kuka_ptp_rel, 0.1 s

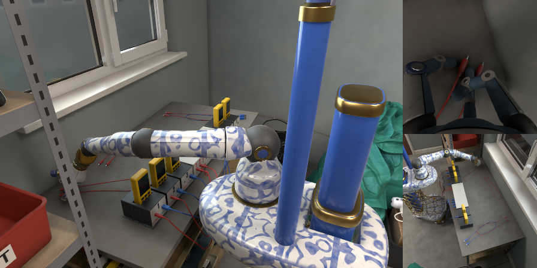R joints -25 88 -55 44 99 45 12, 816 157 775, 52 31 -79, 65 -74 14, 25, tips 0 -36 139, -18 -10 95, -4 2 144. Torso joints 529. Base. Camera -125 697 1501, 42 -78 -47, -89 -46 -4

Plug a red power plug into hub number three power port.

PTP_REL {A1 0.01, A2 0.04, A3 0.00, A4 -0.05, A5 0.00, A6 -0.03, A7 0.02}
GRIP(22.0)
SET_thumb({thumb_x 0.0, thumb_y 9.5, thumb_z -0.5})
